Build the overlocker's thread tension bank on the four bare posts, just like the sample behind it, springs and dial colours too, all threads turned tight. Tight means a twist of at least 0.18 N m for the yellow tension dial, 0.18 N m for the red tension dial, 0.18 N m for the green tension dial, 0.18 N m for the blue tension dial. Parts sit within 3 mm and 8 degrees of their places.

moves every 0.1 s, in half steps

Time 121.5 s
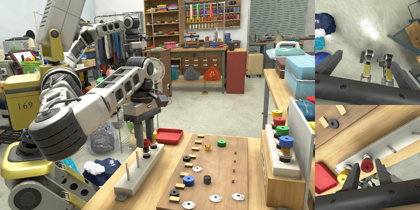C516 R487577422500600500452500412035e452542362 L468542565500600500539500408110e404499596

R500500500500390500500
R500500500500388500500
R500500500500388500500
R500500500500396500500e502504501
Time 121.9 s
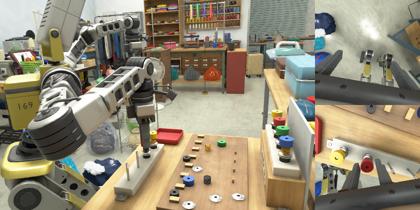C516 R487577422500600500533500406035e451541362 L468542565500600500539500408110e404499596

R500500500500434500500
hold
hold
hold
hold
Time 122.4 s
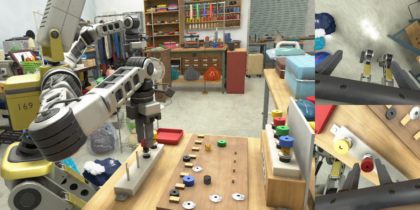C516 R487577422500600500558500419035e452542362 L468542565500600500539500408110e404499596

hold
hold
hold
R500502500
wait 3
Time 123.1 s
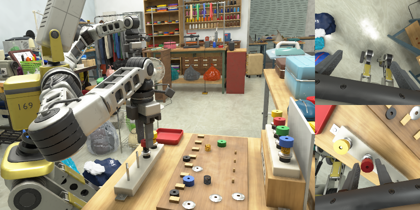C516 R487577422500600500558500419035e452542362 L468542565500600500539500408110e404499596

R500500500500546500465
R500500500500592500500
R500500500500610500500
R501500498500612500500
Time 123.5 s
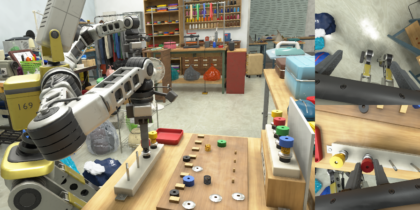C516 R486577423500600500498500400027e451541362 L468542565500600500539500408110e404499596

R501500498500612500500e504504501 Le502500501
R501500498500612500500
R501498498500612500500
R501498498500612500500
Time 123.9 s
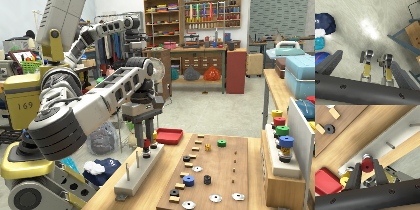C516 R487577423500600500424500435027e452542362 L468542565500600500539500408110e404500596

R501498498500612500500
R500498497500612500500
R500498497500612500500e499506502
R500498497500612500500
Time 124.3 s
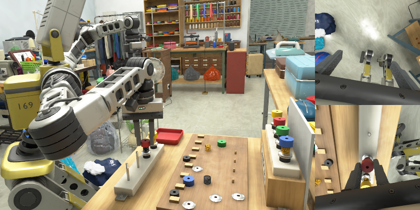C516 R487577423500600500401500512027e452541362 L468542565500600500539500408110e404499596

R500498497500612500500
R500498497500612500500
R500498497500612500500
R498498499500612500500
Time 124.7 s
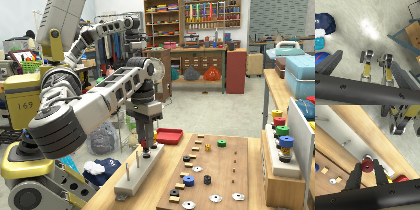C516 R487577423500600500434500575027e452541362 L468542565500600500539500408110e404499596

R498498499500612500500
R498498499502612501500e497506500
R498498499502612501500
R498498499500612500500
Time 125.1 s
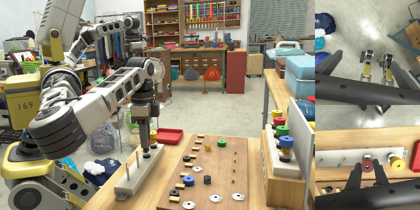C516 R487577423500600500512500599027e452541362 L468542565500600500539500408110e404499596

R498498499500612500500
R497498500500612500500
R497498500500612500500
R497498500500612500500e500506503
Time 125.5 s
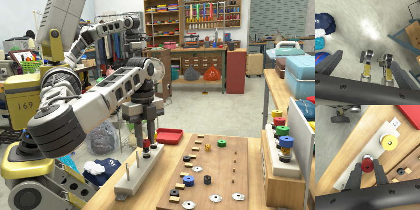C516 R487577422500600500588500548027e451540362 L468542565500600500539500408110e404499596

R499498502500612500500
R499498502500596500510
R499498502500520500508
R500498500500436500500
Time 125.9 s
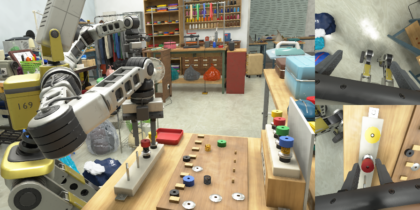C516 R487577423500600500599500513035e452541362 L468542565500600500539500408110e404499596

R500500500500396500500
R500500500500388500500
R500500500500388500500
R500500500500388500500e499508502
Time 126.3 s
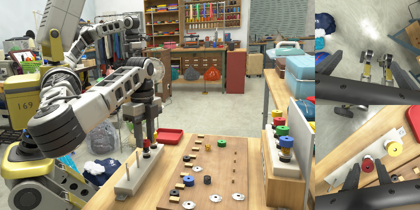C516 R487577423500600500565500576035e452540362 L468542565500600500539500408110e404499596

R500500500500388500500
R500500500500388500500
R500500500500388500500
R500500500500388500500
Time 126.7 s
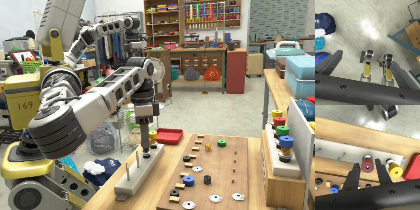C516 R487577423500600500487500599035e452541362 L468542565500600500539500408110e404499596

R500500500500388500500
R500500500500388500500e500506503
R500500500500388500500
R500500500500388500500
